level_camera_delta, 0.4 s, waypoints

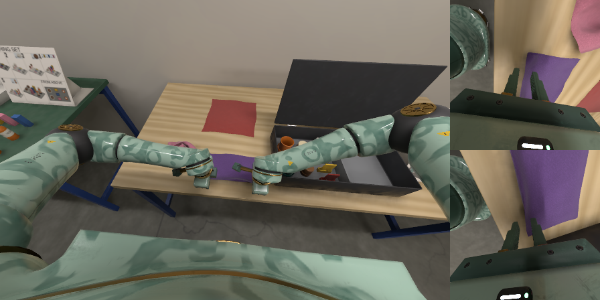R 123 572 238, 2 98 21, 10 -21 97, 25. L -72 570 260, 2 98 21, 11 -21 97, 25. Base. Head 5 55. Camera 606, 0 82 57, 100 0 0

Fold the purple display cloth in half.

R497438494490510502500 L489435492489508503500 B500500500 E500500
